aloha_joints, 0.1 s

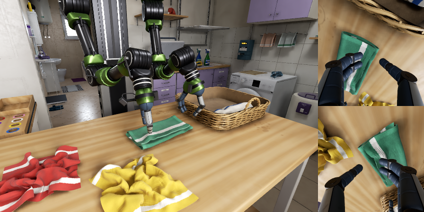R joints -13 24 89 -10 -84 -147, 624 -89 976, -13 17 -98, -94 31 18, 37, tips 0 -28 145, 12 27 147, -12 27 147. L joints -14 20 95 -21 -88 -147, 597 129 977, -12 -1 -99, 91 40 -12, 38, tips 0 28 146, 12 -27 147, -12 -27 146. Torso joints 698. Base. Camera 1113 -331 1263, -81 47 -36, 50 86 0
[-0.243, 0.348, 1.650, -0.369, -1.536, -2.571, 0.30, 0.000, 0.028, 0.146, 0.012, -0.027, 0.147, -0.012, -0.027, 0.146, -0.225, 0.412, 1.553, -0.181, -1.460, -2.571, 0.30, 0.000, -0.028, 0.145, 0.012, 0.027, 0.147, -0.012, 0.027, 0.147, 0.698, 0.000, 0.000, 0.000]

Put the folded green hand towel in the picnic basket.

[-0.225, 0.341, 1.637, -0.249, -1.481, -2.734, 0.30, 0.000, 0.028, 0.145, 0.012, -0.027, 0.146, -0.012, -0.027, 0.146, -0.227, 0.424, 1.512, -0.134, -1.426, -2.766, 0.30, 0.000, -0.028, 0.145, 0.012, 0.026, 0.147, -0.012, 0.026, 0.147, 0.698, 0.000, 0.000, 0.000]
